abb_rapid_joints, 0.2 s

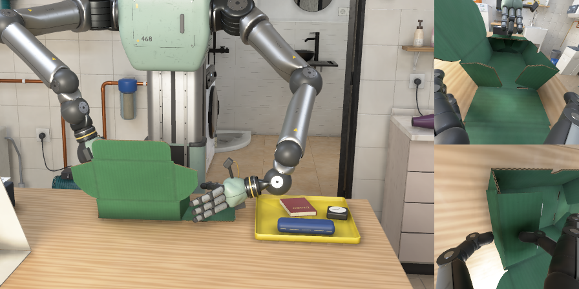R joints 87 36 -118 98 -42 4 59, 501 -98 67, 0 37 -93, -2 93 37, 39, tips 0 -30 129, 23 101 131, 0 26 126, -23 103 129. L joints 44 43 -78 62 -39 56 107, 505 145 41, 0 -97 -26, -100 0 1, 126, tips 0 102 125, 23 -101 130, 0 -103 129, -23 -99 133. Torso joints 892. Base. Camera 2025 313 595, -97 -7 -25, -7 100 1
T_ROB_R: MoveAbsJ [86.6,36.1,-117.6,98.3,-42.2,3.9,59.3], vmax, fine, tool0;
T_ROB_R: g_MoveTo 38.7;
T_ROB_R: Set_thumb [0.0,-30.0,129.1];
T_ROB_R: Set_index [23.0,101.0,130.7];
T_ROB_R: Set_middle [0.0,26.4,126.1];
T_ROB_R: Set_ring [-23.0,102.8,129.0];
T_ROB_L: MoveAbsJ [44.0,43.4,-78.2,62.0,-38.6,56.4,106.7], vmax, fine, tool0;
T_ROB_L: g_MoveTo 126.1;
T_ROB_L: Set_thumb [0.0,102.1,124.9];
T_ROB_L: Set_index [23.0,-100.9,129.5];
T_ROB_L: Set_middle [0.0,-102.7,128.7];
T_ROB_L: Set_ring [-23.0,-98.6,132.7];
Set_torso [891.9];
Set_base [0.0,0.0,0.0];

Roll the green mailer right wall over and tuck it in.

T_ROB_R: MoveAbsJ [85.3,34.1,-118.3,95.9,-42.5,3.5,59.6], vmax, fine, tool0;
T_ROB_R: g_MoveTo 47.1;
T_ROB_R: Set_thumb [0.0,-29.3,128.3];
T_ROB_R: Set_index [23.0,102.9,129.4];
T_ROB_R: Set_middle [0.0,33.4,139.0];
T_ROB_R: Set_ring [-23.0,102.8,128.9];
T_ROB_L: MoveAbsJ [42.7,42.1,-76.6,63.1,-37.2,53.5,108.2], vmax, fine, tool0;
T_ROB_L: Set_thumb [0.0,102.4,124.6];
T_ROB_L: Set_index [23.0,-102.5,128.1];
T_ROB_L: Set_middle [0.0,-101.7,128.4];
T_ROB_L: Set_ring [-23.0,-102.8,128.8];
Set_torso [890.9];
Set_base [0.1,0.0,0.0];
